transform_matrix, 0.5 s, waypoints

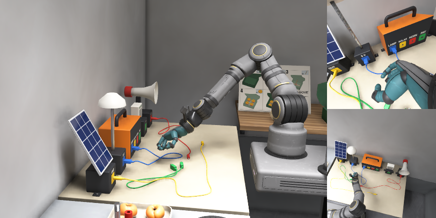R 500 21 75, 23 79 -56, 79 -49 -38, 11, tips 15 23 91, 14 56 92, 5 36 62. Base. Camera 320 1362 579, 13 -96 -25, -99 -14 1
matrix: 0.574 0.787 0.226 0.500 0.358 -0.490 0.795 0.021 0.736 -0.376 -0.563 0.075; gripper: 0.011; thumb: 0.015 0.023 0.091; index: 0.014 0.056 0.092; middle: 0.005 0.036 0.062
base: 0.000 0.000 0.000

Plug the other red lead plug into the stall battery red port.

matrix: 0.019 0.999 -0.046 0.451 0.668 0.021 0.744 -0.108 0.744 -0.045 -0.667 0.051; thumb: 0.015 0.022 0.091; index: 0.014 0.056 0.091
